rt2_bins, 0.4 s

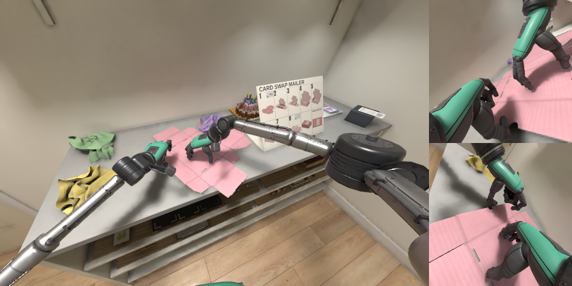R 577 3 26, 2 0 -100, 35 94 1, 78, tips 15 1 125, 22 93 125, 4 93 125, -12 94 122, -27 95 107. L 581 135 40, 41 -9 -91, -88 21 -42, 30, tips 16 -16 107, 16 -78 107, 6 -44 74, -10 -40 66, -21 -39 60. Base. Head -6 33. Camera 151 -9 488, 75 -8 -66, -10 -99 1

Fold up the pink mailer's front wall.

0 141 125 138 129 128 86 49 128 128 127 128 128 128 128 128 128 128 128 128 128 128 128 135 146 127 136 146 79 177 128 128 128 128 128 128 128 128 128 128 128 128 128 128 128 128 128 128 128 128
